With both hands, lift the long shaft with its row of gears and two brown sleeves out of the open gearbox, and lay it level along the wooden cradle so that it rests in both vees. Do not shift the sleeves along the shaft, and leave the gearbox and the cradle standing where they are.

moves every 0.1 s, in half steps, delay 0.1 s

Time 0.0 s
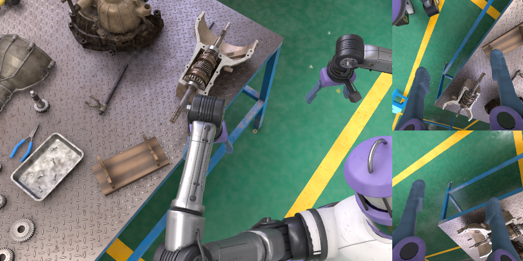C563 R588771415500600500401500486100e665727395 L498750361500600500401500486100e485714284

hold
R500494500 L500494500
R500482500e500482500 L500482500e500482500
R500464500e500464500 L500466500e500464500
R500452500e500456500 L500454500e500456500
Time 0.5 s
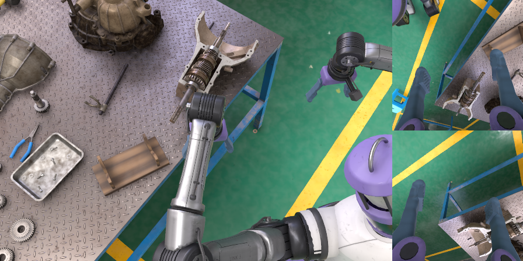C563 R588766415500600500401500486100e665723395 L498745361500600500401500486100e485710284

R500450500e499456498 L500450500e503456501
R500456500e499458498 L500454500e503458501
R500462500e500460500 L500460500e500460500
R500470500e502464503 L500470500e497464499
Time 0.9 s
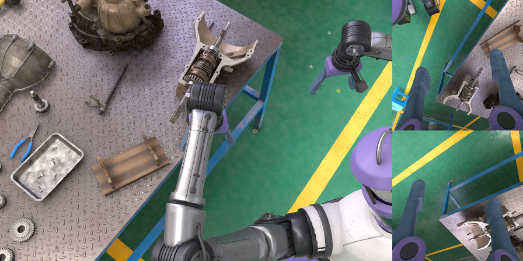C563 R588756415500600500401500486100e665714395 L498735361500600500401500486100e485700284

R500486500e502476503 L500486500e495476499
R500498500
hold
hold
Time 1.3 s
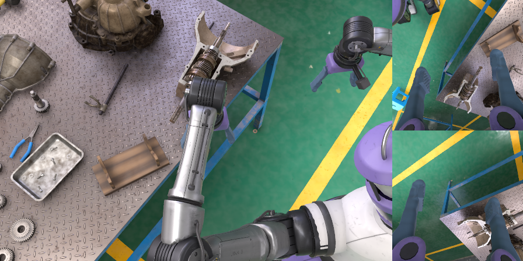C563 R588754415500600500401500486100e665711395 L498734361500600500401500486100e485697284

hold
hold
L497500499
L488502500503498498500
L477502500506496494500
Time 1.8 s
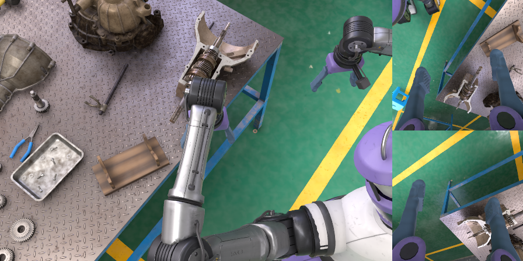C563 R588754415500600500401500486100e665711395 L498733361500600501401500486100e484698283

L463506501506496491500
L453510503510494489500
L444516504512492488500e471544483
L435524504512492486500e466552483
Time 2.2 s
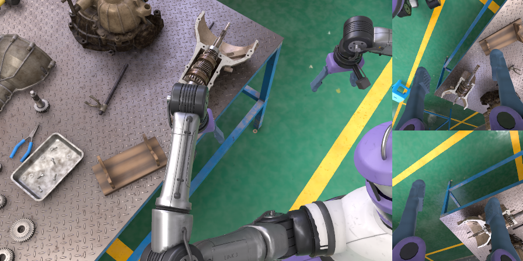C563 R588754415500600500401500486100e665711395 L490735361506600506402507483100e480704281

L429536506513494483500
L425548511513494483500
L427562518510494482500e455582504
L432574527510498482500e454588516
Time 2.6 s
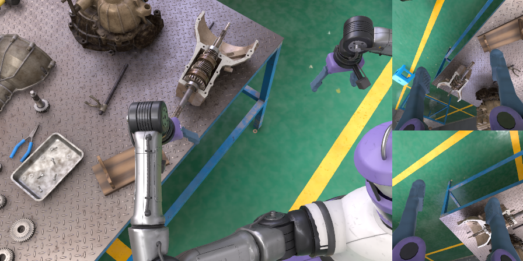C563 R588754414500600500401500486100e665711395 L475743362518597517405522479100e471718278

L441588538509500483500e457592526
L455596549505504485500e461590540
L471602560502508487500e464592557
L487606571501512490500e471582571
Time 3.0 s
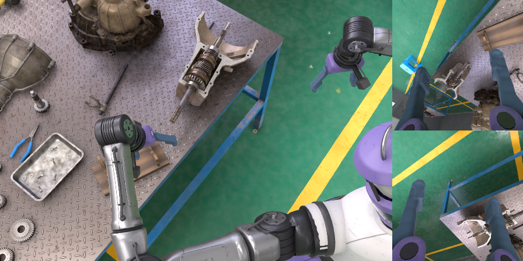C563 R588754414500600500401500486100e665711395 L462761370532592523409536481100e461738284

L503604582500518496500e479572581
L519596589498520501500e486564593
Re500498500 L533588593496524505500e496548601
L541576595496526512500e502532604
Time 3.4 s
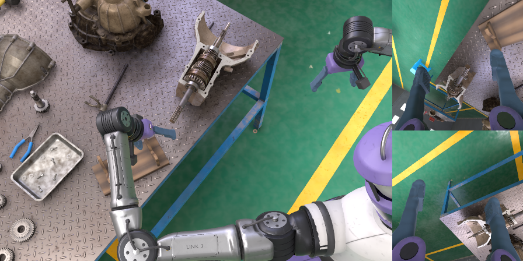C563 R588754415500600500401500486100e665711395 L462786390540590517409541494100e456757307

L548564602497530518500e510516613
L548552595497530523500e518504606
L543534584499528526500e522490594
L539520577500526528500e526482589
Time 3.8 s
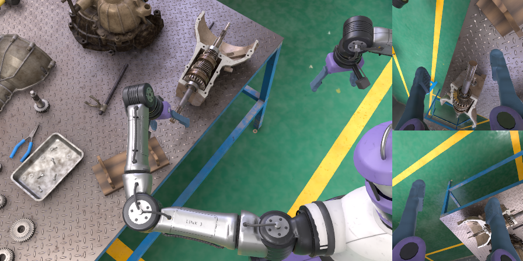C563 R588754415500600500401500486100e665711395 L470798409532595507406531511100e458759326

L532510569500524531500e530478580
Re500496500 L527502563500522531500e531472570
L520492556501520529500e532466560
L512486547502518527500e529468548
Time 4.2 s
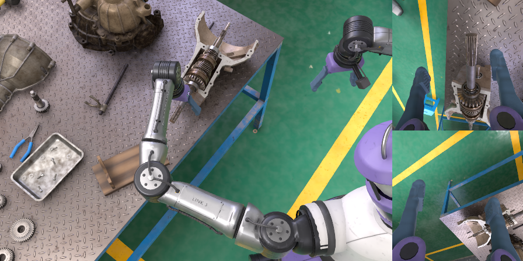C563 R588754415500600500401500486100e665711395 L478801426508600501405507531100e466752347

L509482539503514524500e526470538
L505484532502510520500e521476527
L503486524502508515500e517480520
L502490515502506511500e511488514
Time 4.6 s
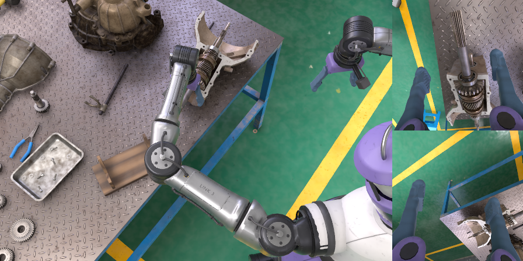C563 R588754414500600500401500486100e665711395 L480797433493600502409493540100e470748353

Le504496507
hold
L500500500500500500500
hold
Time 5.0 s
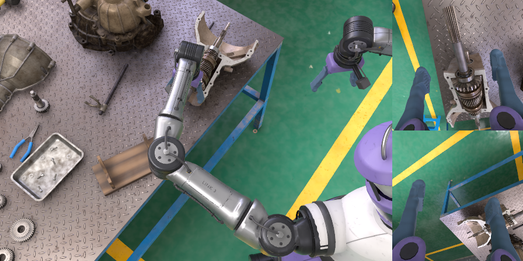C563 R588754414500600500401500486100e665711395 L480796435488599503410488543100e472746355

hold
L494532501500500500460
L489566502500502500460
L489578502500502500460
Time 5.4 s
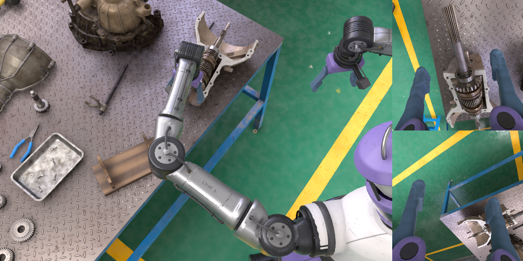C563 R588754414500600500401500486100e665711395 L479801436488599503410488543090e471749355

L489570502500500500477
L491556501e500518500
L496542500e501508502
L498524501
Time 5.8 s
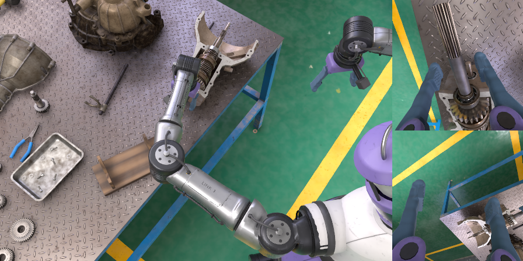C563 R588754415500600500401500486100e665711395 L477814436488599502411488543055e471753356

hold
hold
L500498500500500500460
L500498500500500500460
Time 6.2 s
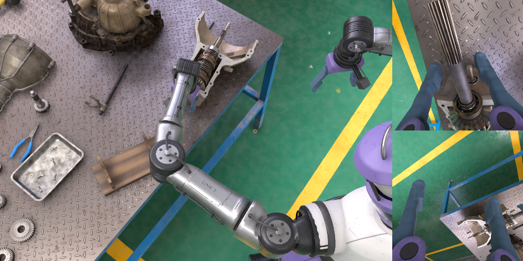C563 R588754414500600500401500486100e665711395 L477817436488599503411488543055e471754356

L500500500500500500460
L500500500500500500460
L500500500500500500471
hold
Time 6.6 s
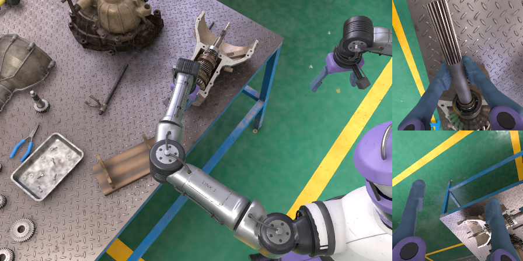C563 R588754415500600500401500486100e665711395 L477817436488599503411488543013e471754356

hold
hold
L503488498500500507500
L505474497499498517500
L507454496496498524500
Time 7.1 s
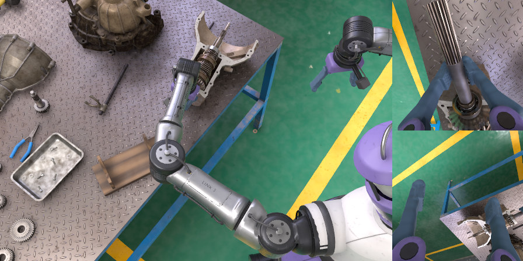C563 R588754415500600500401500486100e665711395 L477817436484599502411485543012e472753356

L511434496494496525500
L516418495488496523500
L518410491484496519500
L519412470482492509500
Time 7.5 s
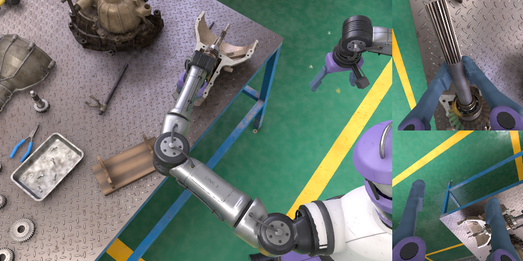C563 R588754415500600500401500486100e665711395 L478808435469595495413474542012e475749360

R499500494501500502460 L522408447480486498500e504462495
R475502485502502508460 L522420433483482491500e491466482
R449508477502504515460 L529438431488478488500e486468476
R428516473501506521472 L538452435492476486500e486462473
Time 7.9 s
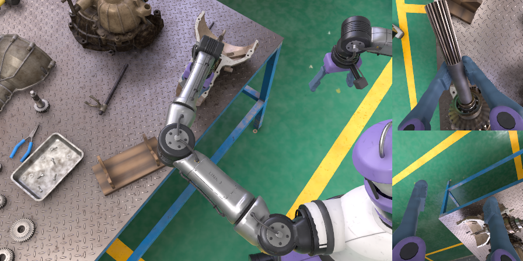C563 R585755414498600500401498487083e664711395 L483793427469593479410479537012e477742362

R415520472499506526500 L544454441491476485500e491456473
R410518470499508529500 L551454448492476484500e493456474
R409516466500508531500 L550458451493478481500e493462474
R407518465496508533500 L548466455495478480500e490478476
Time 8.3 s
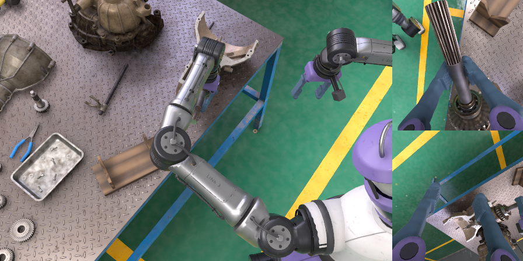C563 R565760408478597500403478493055e655715397 L494787414487594468402493520012e474733355

R407518465494510532500 L543472462495478480500e487494478
R409518466491512531500 L540474469495478480500e486502480
R412516467489510532500 L540474473496478479500e486502480
R413516468486510532500 L539474479496480479500e487506482
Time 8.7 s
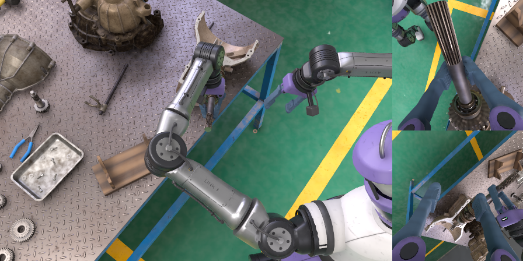C563 R546764402459591497409459501055e649719398 L502786407504593465400507506012e472734351

R418514468486512532500 L537474484498480478500e488506484
R426512470487510529500 L533476489498482478500e490502483
R435510474488508523500 L531478493499484479500e492502486
R450508479491508520500 L525480494500486484500e492508491
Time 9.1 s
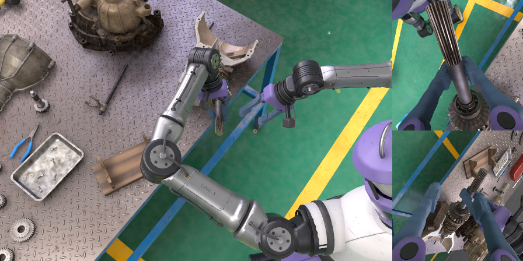C563 R526768395438578491422440514055e640727398 L510785404526590465403524491012e469736347

R464504482493506516500 L519480496499490487500e494508494
R481502488496502509500 L511480498e498502497
R495500496 Le501494497
L503480498499498498500
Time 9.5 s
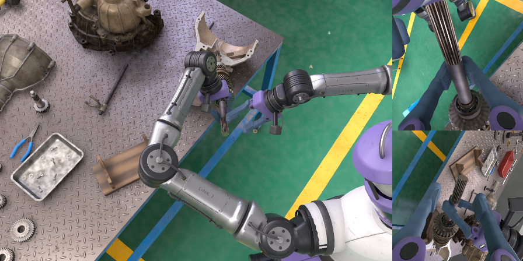C563 R519769392432572489427434520055e637729398 L512785404534588467406531486012e468738346

Le502492499
hold
hold
hold
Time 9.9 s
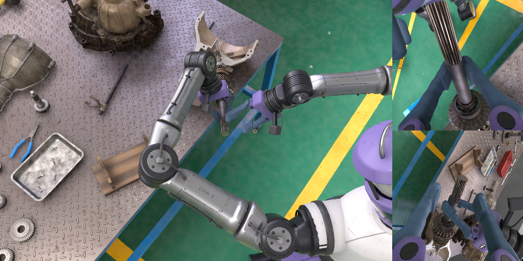C563 R519769392431572489428434520055e637730398 L512785404534588467406531486012e468737346

hold
R504496495
R506494494
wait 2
R502498496
hold
R495504496
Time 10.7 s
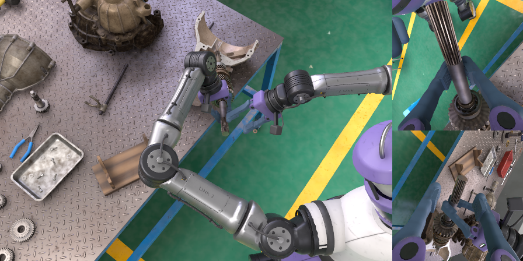C563 R519769392431572490428434520055e638729398 L512785404534588467406531486012e468737346

R477518493501502502500
R463528489501504502500
R462530488502504499500
R469528491
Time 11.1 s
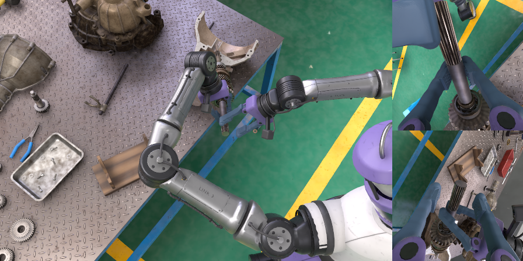C563 R512774390431572491428434521055e631732396 L512785404534588467406531486012e468737346

R477524493
R485514495
R493504497
R500500496
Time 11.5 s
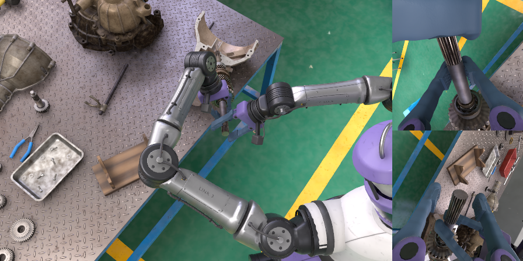C563 R508778390431572492428434521055e627734395 L512785404534588467406531486012e468737346

hold
R502496496501500502460
R503496498501500502460
R503498498500500500460
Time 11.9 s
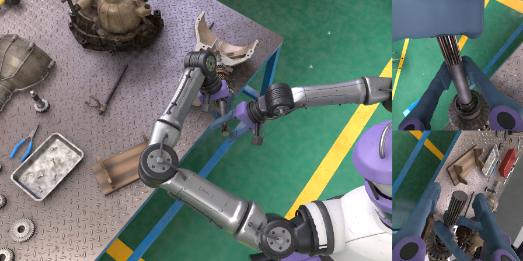C563 R508778390431572492428433521053e627734395 L512785404534588467406531486012e468737346

R502498496500500500460
R502496496500500500466
hold
hold
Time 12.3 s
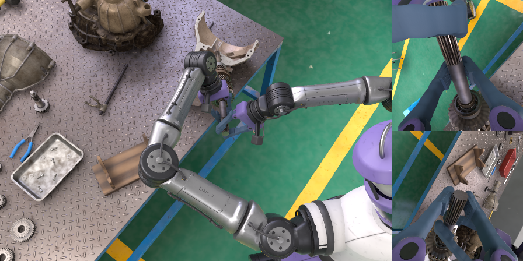C563 R508778390431572492428434521013e627735395 L512785404534588467406531485012e468737346

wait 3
R502494496 L503496498500498500537
R502488496 L500500500
R501480497
R500470500 L498498501
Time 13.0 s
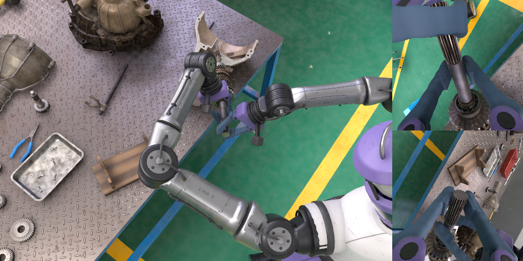C563 R508780389432573491428434520013e626735395 L512785404535588468406531485025e467737346

L495484508
L489466521500504500500
L486456534503518498500
L485458542508534498500e536478544
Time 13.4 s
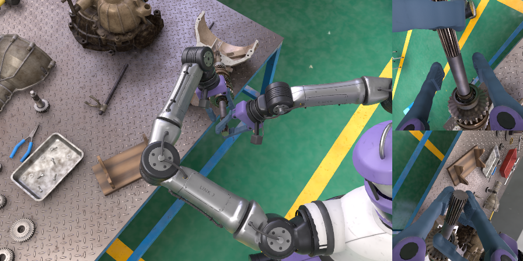C563 R508778390431572491428434522013e626735394 L510780408534588467406532488050e471735350

L487468541512554497500e541480548
L489476537516570495500e541486545
L492484537517578494500e544480541
R504480495 L496488540519578493500e547468535
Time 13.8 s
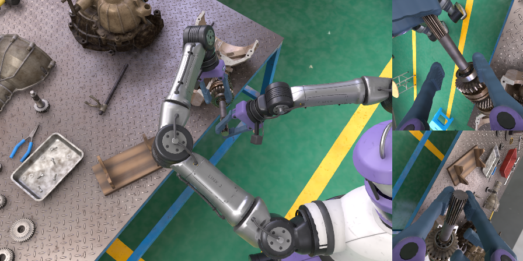C563 R508778390431572491428434522013e626735394 L507773418522590463412535532050e480731361

L497490542520578495500e543470528
L495494543520578495525e534488526
L496498544520578495500e528496523
L499500545520580495500e523498519
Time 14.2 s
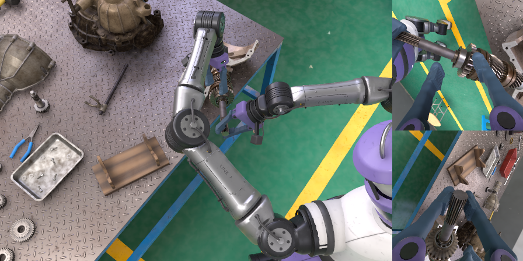C563 R508778390431572491428434521013e626735394 L505772428505595468448530580056e488727367

L501502544519580496500e518500515
L503506543517578494500e513504511
L504508545519578493500e507506508
L504510545519578493500e502506503
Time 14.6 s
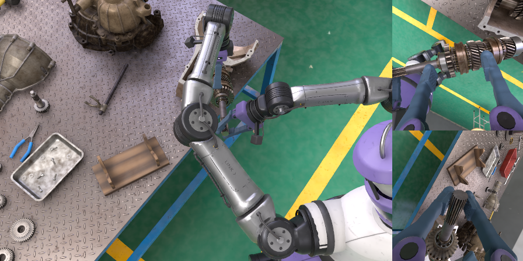C563 R508778390431572491428434521013e626735394 L505773437495598480498520598075e491728369

L505512544519578493500
L507514543519578493500
L508518540520578495500
L507520538520578495500
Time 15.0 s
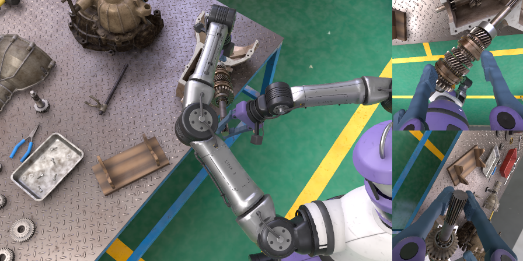C563 R508778390431572491428434521013e626735394 L505777447494600498555505583075e491730371

L507520535519578493500e486518497
L509520534519578493500e487522498
L510522532517574494500e491526501
L508526528516564495500e495526503
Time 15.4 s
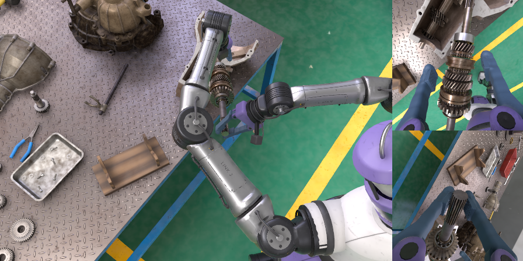C563 R508778390431572491428434521013e626735394 L507783457504599515595492531075e488737371

L508536528510538497500
L508542528
L508526516
L504506502
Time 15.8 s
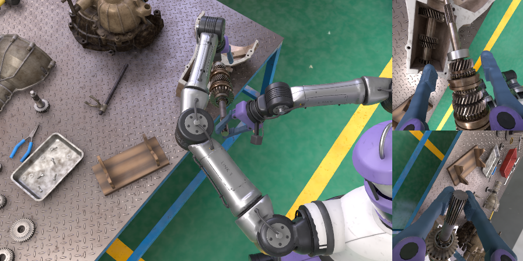C563 R508778390431572491428434522013e626735394 L508791464510598518599489507075e491742374

hold
hold
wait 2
L502494496
L504492495
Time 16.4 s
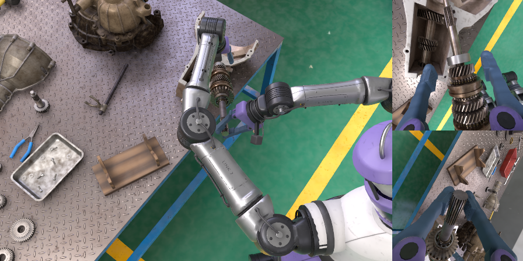C563 R508778390431572491428434521013e626735394 L508792464509598519599489507075e491742374

L504492495
hold
hold
L503500498500500500495
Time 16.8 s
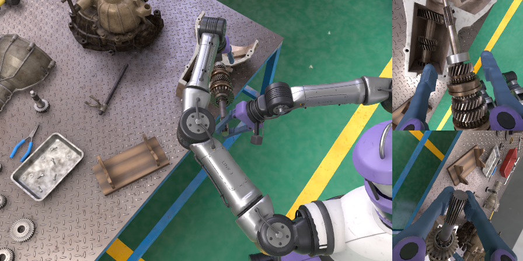C563 R508778390431572491428434521013e626735394 L508791463509598519599489507075e491742374

L504520500
L507542503
L505550504
L505544504500498500500
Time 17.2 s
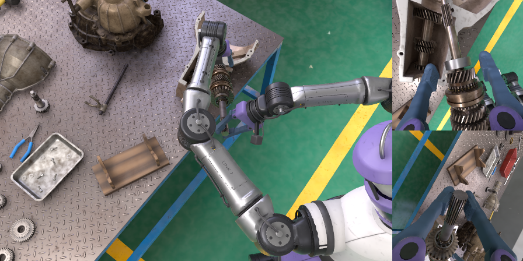C563 R508778390431572491428434521013e626735394 L509798464510598518599489507070e491744374

L505534504e507514508
L507526503e507506503
L504512500
hold
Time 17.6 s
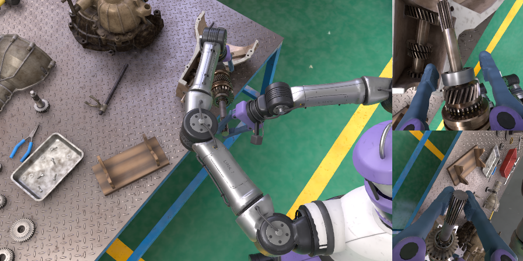C563 R508778390431572491428434521013e626735394 L509806466510598518599489508070e492748376

hold
L502496499500500500460
L502496499500500500460
L502498496501500502460
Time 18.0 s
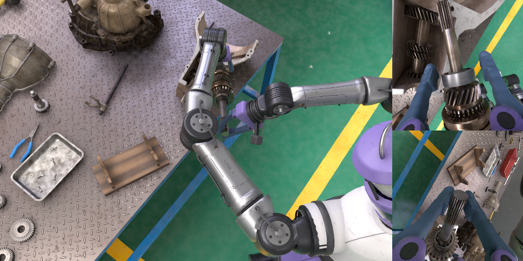C563 R508778390431572491428434521013e626735394 L509806466510598518599489508068e493748376

L502496496503500501460
L501496497502500499460
L502494499500500500490
L502494499500500500490
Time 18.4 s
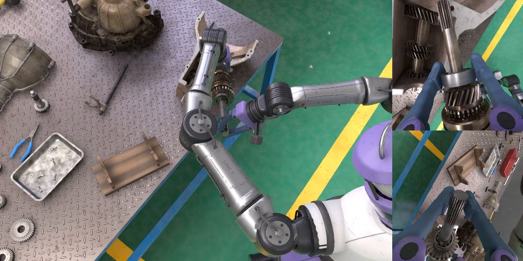C563 R508778390431572491428434522013e626735394 L509806466509598519599489508043e492748376

L502496499500500500490
hold
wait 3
R522476489505494497500 L510480494504498500500
R540472481508488490500 L522466489506494499500
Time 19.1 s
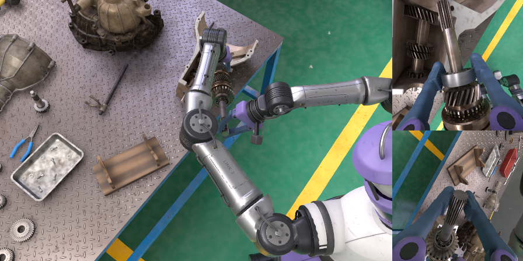C563 R509778389433573490427435520013e627734395 L509806465509598519599489510043e491748375

R554470474511486484500 L532448488511494498500
R566464470514484480500 L540434485515494498500
R570466469515480479500 L538424486515492498500
R573476470515478479500 L531408486515490498500
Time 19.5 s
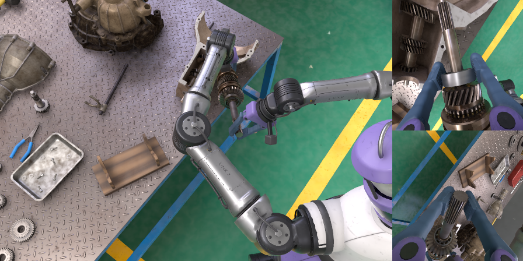C563 R522774386445583490417445507013e633728395 L516800462508596525598488516043e487744371

R573484470516476476500 L526416482515486498500
R575488473517476474500 L520428479513484499500e482468478
R573492477515476475500 L512446474511482498500e482472478
R569498482513474476500 L502458473509480499500e481478476
